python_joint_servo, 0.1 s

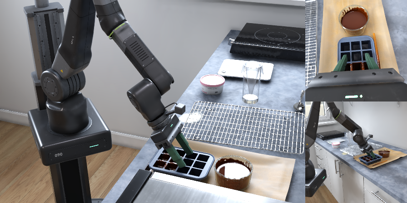R joints -31 33 99 30 17 -41, 529 248 52, 40 40 -83, 71 -71 0, 56. Torso joints 482. Camera 1534 -235 855, -82 32 -48, 38 92 -4
arm.servo_j([-0.534, 0.582, 1.722, 0.516, 0.289, -0.708])
arm.gripper.move(0.056)
torso.move(0.482)

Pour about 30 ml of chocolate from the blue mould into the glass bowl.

arm.servo_j([-0.531, 0.619, 1.706, 0.556, 0.273, -0.753])
